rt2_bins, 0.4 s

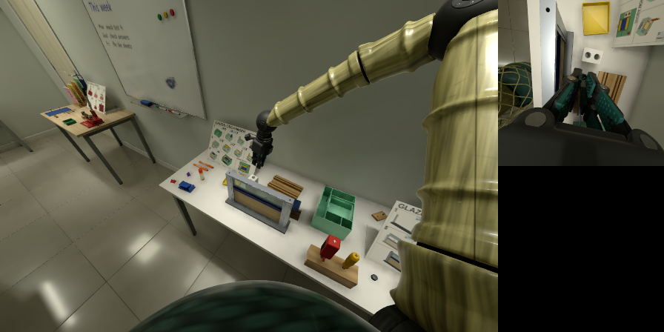R 738 -141 299, 12 10 -99, 65 -76 0, 10. Base. Camera 134 -12 825, 74 -10 -66, -14 -99 0

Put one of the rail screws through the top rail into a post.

0 128 127 128 128 128 128 255 128 128 159
